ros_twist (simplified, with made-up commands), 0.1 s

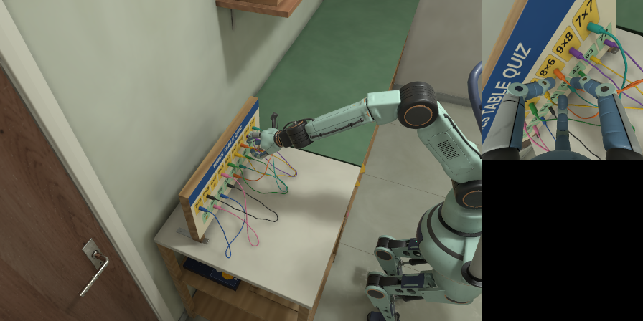R 699 74 207, 76 -16 -63, -65 -13 -75, 28, tips 0 -22 147, 19 11 147, -19 11 147. Base. Camera 259 963 1198, 33 -59 -73, -90 -43 -6

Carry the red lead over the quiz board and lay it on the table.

twist: {linear: {x: -0.055, y: 0.005, z: 0.034}, angular: {x: 0.00, y: 0.00, z: 0.00}}
gripper: {position: 0.028}
thumb: {thumb_x: 0.000, thumb_y: 0.000, thumb_z: 0.000}
index: {index_x: 0.000, index_y: 0.000, index_z: 0.000}
middle: {middle_x: 0.000, middle_y: 0.000, middle_z: 0.000}
cmd_vel: {linear: {x: 0.000, y: 0.000}, angular: {z: 0.00}}
